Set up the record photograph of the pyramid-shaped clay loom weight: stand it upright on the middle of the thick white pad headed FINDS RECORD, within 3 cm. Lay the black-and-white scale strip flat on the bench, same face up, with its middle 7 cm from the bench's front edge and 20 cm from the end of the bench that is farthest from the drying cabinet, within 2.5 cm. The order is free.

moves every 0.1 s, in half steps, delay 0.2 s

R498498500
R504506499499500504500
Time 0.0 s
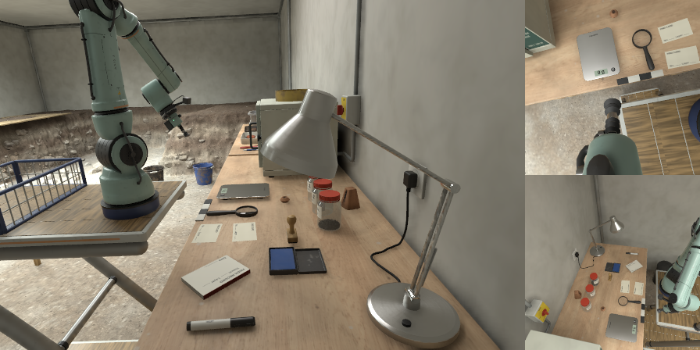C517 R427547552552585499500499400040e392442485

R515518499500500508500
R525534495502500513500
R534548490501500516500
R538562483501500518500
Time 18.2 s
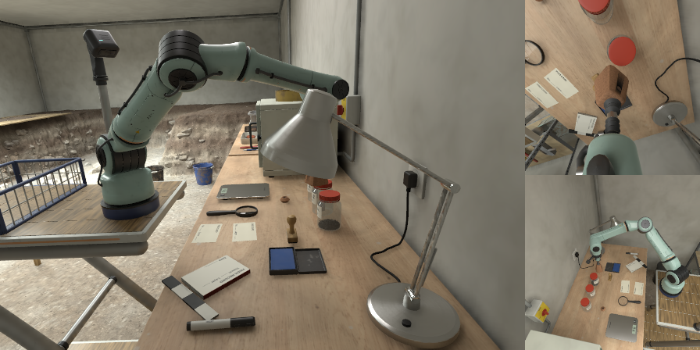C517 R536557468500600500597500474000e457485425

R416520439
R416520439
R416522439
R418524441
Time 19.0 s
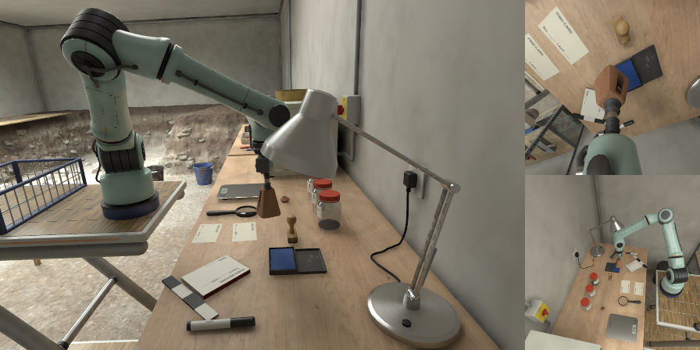C517 R499568440500600500597500474000e423479407

R419532442
R421538444
R425546447
R432552450
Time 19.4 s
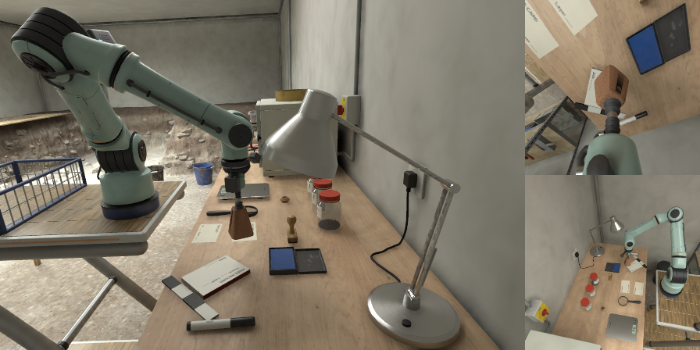C517 R481577427500600500597500474000e406480402

R448558464
R467560479e491536474
R483546491
R494528497
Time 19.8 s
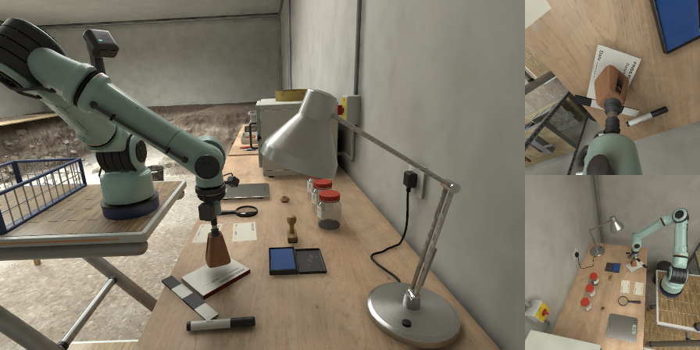C517 R470590418500600500597500474000e399486396

R498512502
hold
hold
R500500502500500500530
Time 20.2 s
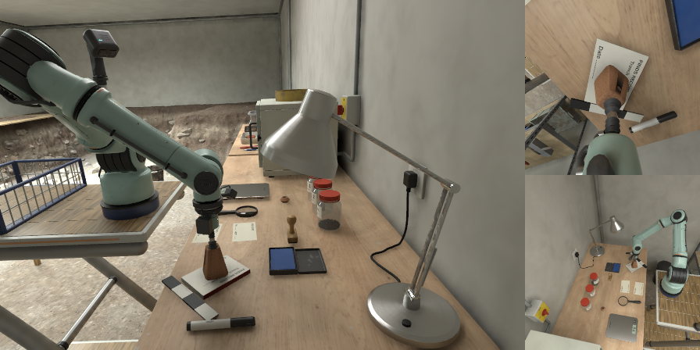C517 R469594418500600500597500474000e400488395

hold
hold
hold
R498498502
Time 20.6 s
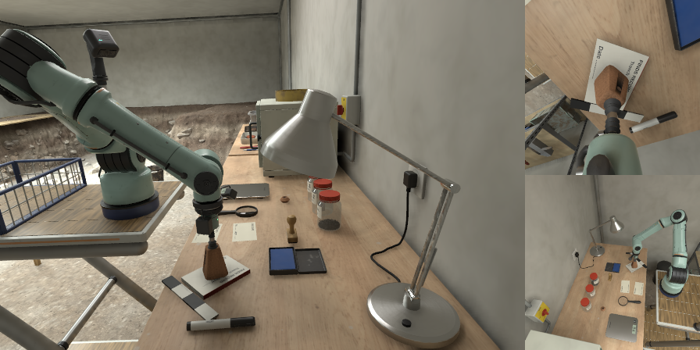C517 R469594418500600500597500474040e400489395

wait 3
R500492502
R500482502
R498468502499500496500
R500450502496500491500
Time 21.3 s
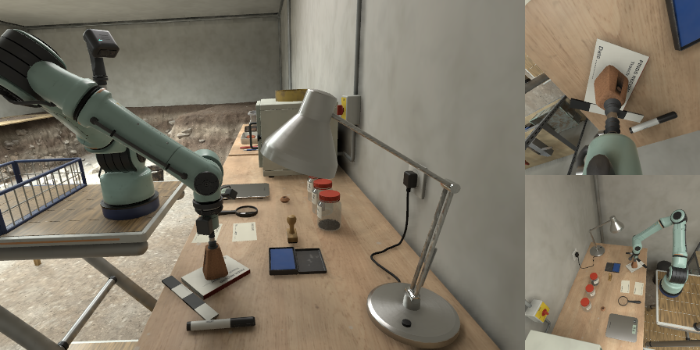C517 R469593418500600500597500474040e399488395

R500438500493500484500
R505430497488500475500
R507428495487500471500
R509432494487500471500
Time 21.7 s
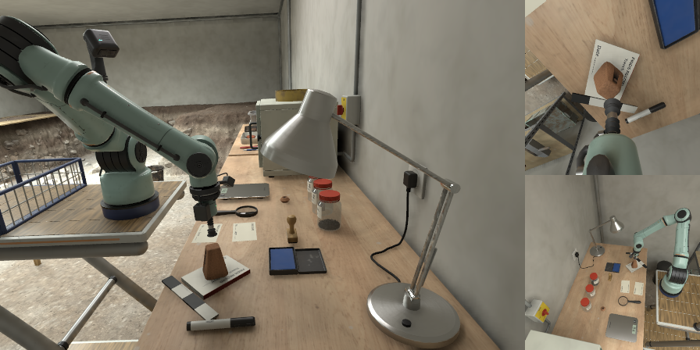C517 R470582417509599496596490474040e390478402

R510440492485500471500
R512448490485500471500
R514456490487500471500
R512466488487500471500e478478530
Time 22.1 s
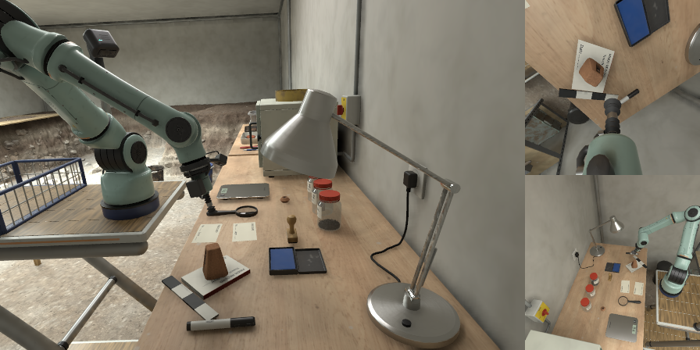C517 R472568415531594485591466477040e380469412

R510476492490500478500
hold
hold
hold
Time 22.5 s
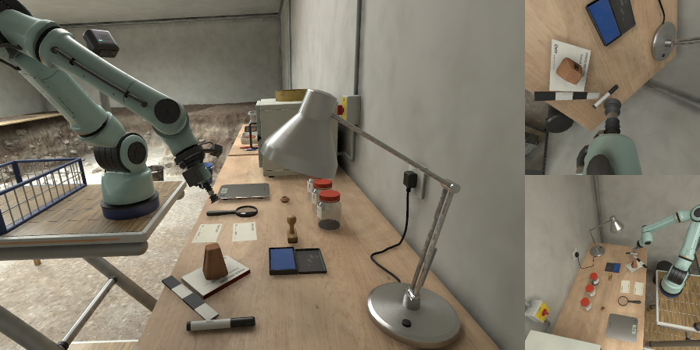C517 R475562413547585478583449480040e377466417

hold
R497498504
R497498506
hold
hold
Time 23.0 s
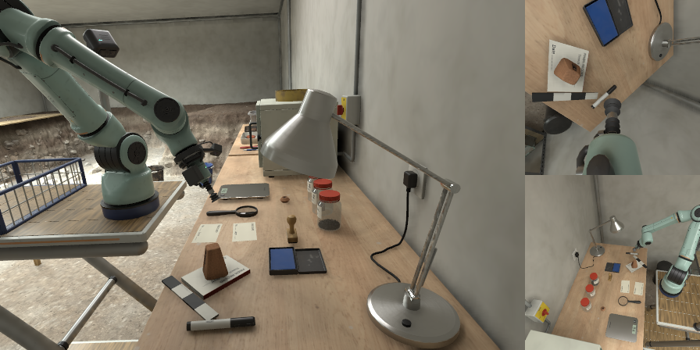C517 R475562413547585478583449480040e377465417

hold
hold
hold
hold
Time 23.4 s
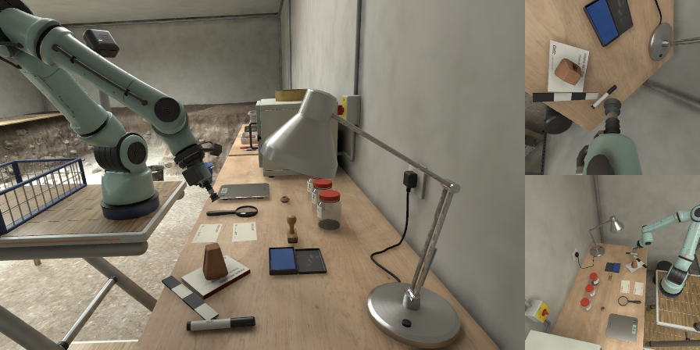C517 R475562413547585478583449480040e377465417

hold
hold
hold
hold
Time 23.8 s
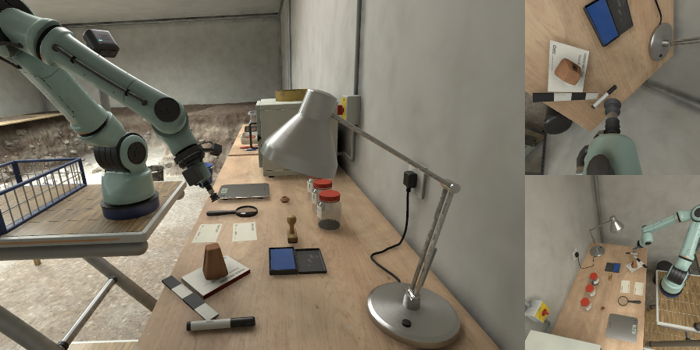C517 R475562413547585478583449480040e377465417

done
